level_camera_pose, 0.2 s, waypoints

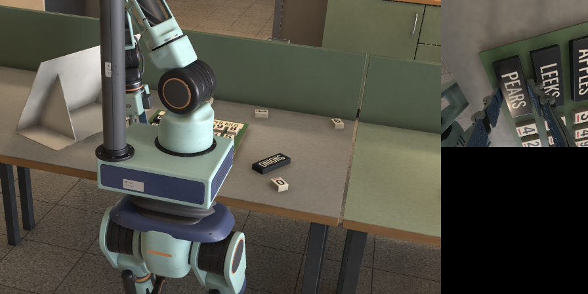R -178 810 1579, 17 98 -4, 25 0 97, 49. Base. Camera 850, 3 45 89, 100 -6 0
R456702645517598496525500597049 B500500500

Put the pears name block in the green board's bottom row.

R456699645518598496525500597049
